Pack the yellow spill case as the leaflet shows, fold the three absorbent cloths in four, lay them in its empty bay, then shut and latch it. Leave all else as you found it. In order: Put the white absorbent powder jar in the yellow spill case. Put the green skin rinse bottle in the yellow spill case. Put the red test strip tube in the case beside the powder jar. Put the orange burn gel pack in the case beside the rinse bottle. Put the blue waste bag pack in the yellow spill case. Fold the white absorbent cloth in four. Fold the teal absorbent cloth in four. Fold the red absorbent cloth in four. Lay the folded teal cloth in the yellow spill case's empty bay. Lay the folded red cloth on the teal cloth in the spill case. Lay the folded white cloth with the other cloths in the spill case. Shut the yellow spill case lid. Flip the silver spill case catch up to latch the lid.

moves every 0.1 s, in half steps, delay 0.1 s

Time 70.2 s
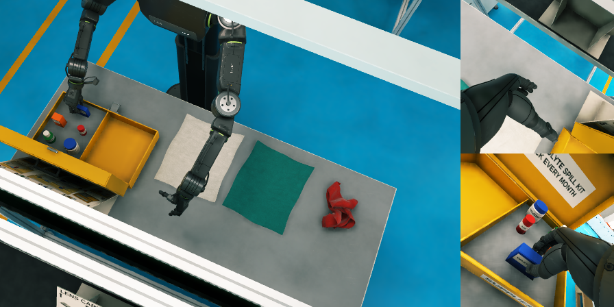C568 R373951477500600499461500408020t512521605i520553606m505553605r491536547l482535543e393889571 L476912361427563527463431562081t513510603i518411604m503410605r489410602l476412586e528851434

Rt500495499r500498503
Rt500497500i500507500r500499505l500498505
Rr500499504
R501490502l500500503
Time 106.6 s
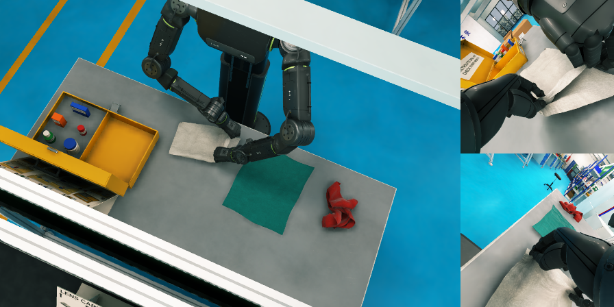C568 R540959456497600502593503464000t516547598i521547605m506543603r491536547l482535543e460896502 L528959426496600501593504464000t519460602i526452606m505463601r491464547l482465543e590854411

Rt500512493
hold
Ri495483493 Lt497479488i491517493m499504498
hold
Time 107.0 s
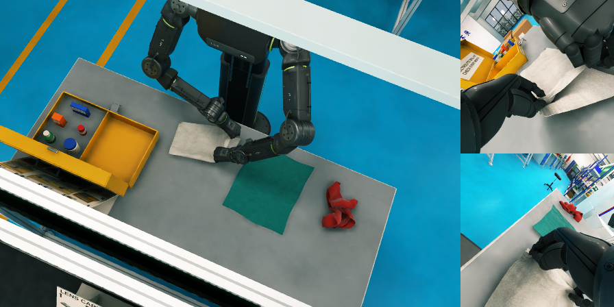C568 R540959456497600502593503464000t517547598i521549606m506543603r491536547l482535543e460896502 L528959426496600501593504464000t519460602i526452606m505464600r491464547l482465543e590854411

hold
R501502502m498491495 L503502500
R506508501 L506508501
R512518498 L510518497
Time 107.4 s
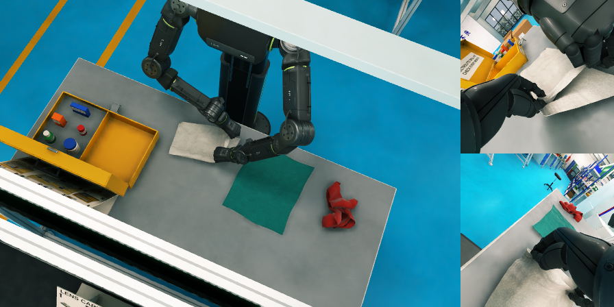C568 R540960456497600502593503464000t516547598i518550606m506541603r491536547l482535543e460896502 L528960426496600501593504464000t518459602i526452606m504466600r491464547l482465543e590854411

R517528496 L516528495
R519534495 L519534495
R519534495 L521534494
R516528495 L516528495
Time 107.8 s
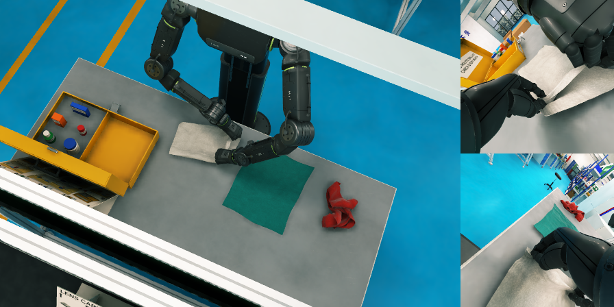C568 R542963455497600502593503464000t516547598i518550606m506541603r491536547l482535543e463897501 L530963425496600501593504464000t518459602i526452606m504466600r491464547l482465543e590857412

R512520498 L510520497
R507512499
hold
L501500502
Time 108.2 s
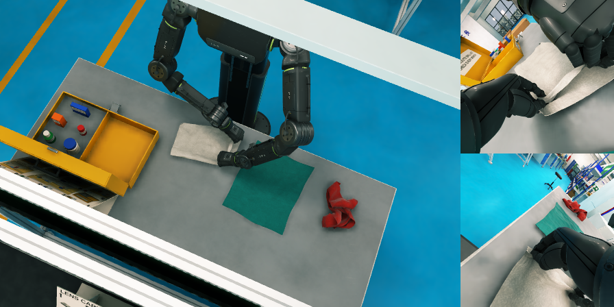C568 R545967454497600502593504464000t516547598i518550606m506541603r491536547l482535543e466898500 L532967424496600501593504464000t518459602i526452606m504466600r491464547l482465543e590860413

hold
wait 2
Rt500512493 Lt498480489
Rt499503499i500487495m499499498r500500501l500500501 Lt497490495i492511496m500496502r500500501l500500501
Rt498486504i501499498m500508501r500499503l500499502 Lt495507501i494501499m501485505r501502503l501501504
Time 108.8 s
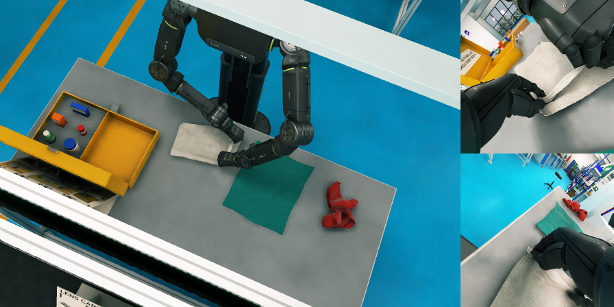C568 R545967454497600502593503464000t516547598i518550606m506541603r491536547l482535543e466898500 L532967424496600501593504464000t518459602i526452606m504466600r491464547l482465543e590860413

Rt497476506i501507499m500515502r500498505l500499505 Lt495518503i495492499m501481505r501502508l501502505
Rt496473506m500516503 Lt495521503i497492499m501478506l501502505
Rt496475504i500507500m500514502 Lt494522503i497493499m501479505
Rt499491501i500502500m500505501r500500502 L500500503t498509501i499497500m500491502
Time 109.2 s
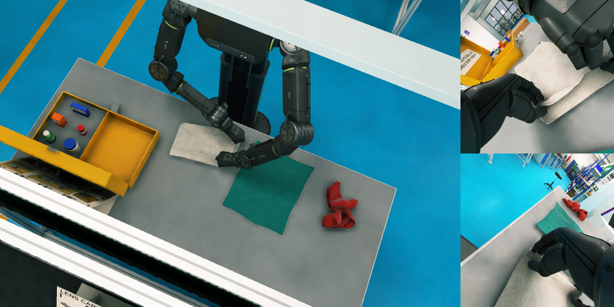C568 R545967454497600502593503464018t513525604i520556605m505555605r492534552l482534547e466898500 L532967424496600501593504464017t513475604i520444605m505446605r492466554l482467548e590860413

Rt500499500m500501500l500500501 Lt500501500m500499500l500500501
R501498502t501500500i500503500m500501500r500500502l500500501 Lt501500500i501498500m500500499
R506498501t500494500i500508500m500507500 L506498501t500506500i500493500m500494499
R513496497t500498500i500503500m500502500r500500502l501500501 L513496497t500502500i500498500m500498500
